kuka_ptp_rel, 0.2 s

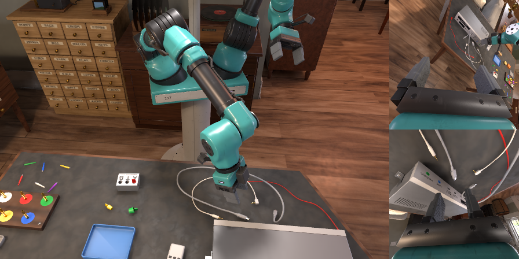R joints -17 61 62 -11 46 -28, 819 -29 120, 23 26 -94, -75 66 0, 44. L joints -10 -7 138 66 -17 127, 428 256 305, 83 -6 -55, 17 -92 36, 94. Camera 1267 -226 805, -72 12 -68, 17 98 -1

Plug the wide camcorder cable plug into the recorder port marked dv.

R: PTP_REL {A1 -0.17, A2 1.50, A3 -0.67, A4 -1.73, A5 0.13, A6 0.70}
R: GRIP(27.0)
